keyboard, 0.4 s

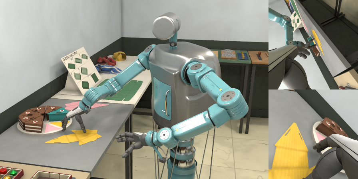R -321 768 1643, -1 100 0, -98 -1 22, 96, tips 15 -12 123, 21 104 125, 4 106 125. L -63 684 1283, -92 34 -18, 19 0 -98, 96, tips 15 28 114, 21 -121 115, 4 -121 116. Base. Camera 1598, 0 31 95, 100 0 0

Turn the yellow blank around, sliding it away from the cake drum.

R> f14
